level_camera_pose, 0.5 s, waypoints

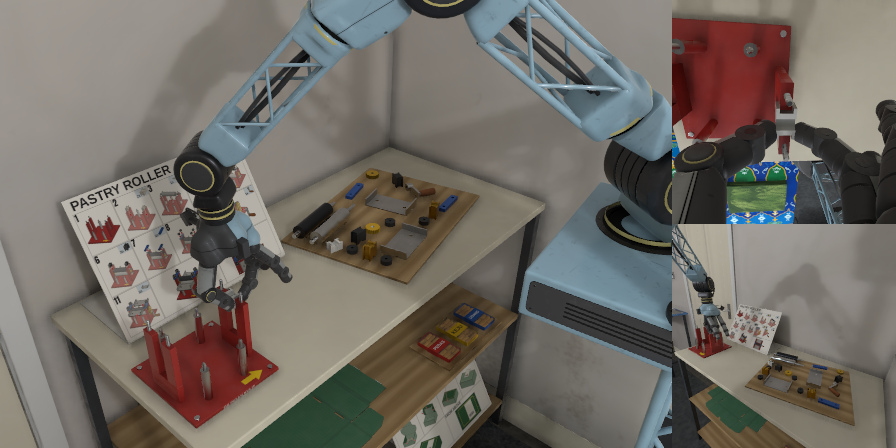R -188 717 924, 6 100 7, 68 -9 73, 12, tips 0 -18 175, 30 99 175, 0 17 177, -30 99 175. Camera 1707, 0 52 85, 100 1 0
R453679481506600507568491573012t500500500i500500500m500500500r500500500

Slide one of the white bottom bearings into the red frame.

R453695481506600507568491573000t500516493m500471485
